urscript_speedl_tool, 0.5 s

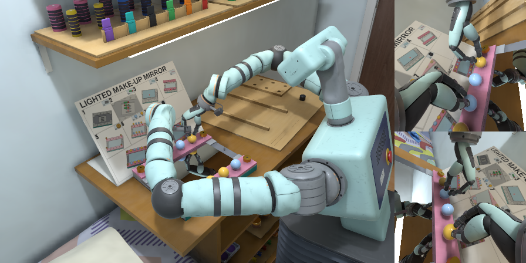R -52 678 999, -2 100 0, -100 -2 5, 5, tips 13 31 104, 18 49 105, 3 49 105. L -132 678 925, -1 100 0, 13 1 -99, 6, tips 12 -30 105, 18 -48 105, 3 -48 105. Base. Camera 754, -3 56 83, 100 5 0

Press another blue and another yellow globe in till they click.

speedl(in_tool([0.092, -0.092, -0.050, 0.00, 0.00, 0.00]), a=5) # right
rq_move(240) # right
set_thumb([0.000, -0.002, 0.001]) # right
set_index([0.000, -0.002, 0.000]) # right
set_middle([0.001, -0.001, 0.002]) # right
speedl(in_tool([0.075, 0.106, -0.052, 0.00, 0.01, 0.43]), a=5) # left
rq_move(245) # left
set_thumb([-0.001, 0.002, -0.002]) # left
set_index([0.000, 0.000, 0.000]) # left
set_middle([0.000, -0.002, -0.001]) # left
set_base([0.000, 0.000, 0.000])
